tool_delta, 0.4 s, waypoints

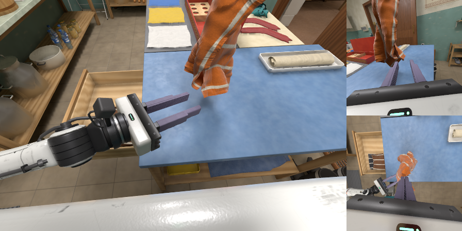R 105 38 305, -6 100 4, 99 6 -9, 2. L 42 286 230, 84 18 51, 51 0 -86, 40. Base. Head -5 56. Camera 1250, 0 83 56, 100 0 0

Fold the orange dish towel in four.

R500500500500500500498 L503500528500500500500 B500500500
